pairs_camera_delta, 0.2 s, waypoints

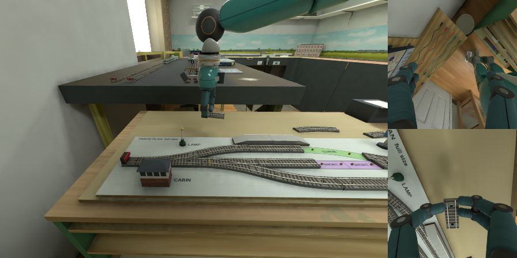R 42 -50 465, 1 85 52, 22 -51 83, 20, tips 0 -21 130, 12 17 131, -12 17 131. L -388 37 -241, 0 87 50, 79 -31 53, 126, tips 0 75 145, 12 -74 147, -12 -74 147. Base. Head -43 30. Camera 255, 0 -87 -49

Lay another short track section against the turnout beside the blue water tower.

R: position x=+0 y=+0 z=+0 rotation rx=+0.1 ry=+0.1 rz=+0.0 grip=-15 thumb thumb_x=+0 thumb_y=+10 thumb_z=-5 index index_x=+0 index_y=-8 index_z=-3 middle middle_x=+0 middle_y=-8 middle_z=-4 | L: position x=+0 y=+0 z=+0 rotation rx=+0.1 ry=+0.0 rz=+0.0 | base forward=-10 left=-10 turn_left=-6.7 | head pan=+0.2 tilt=-0.1
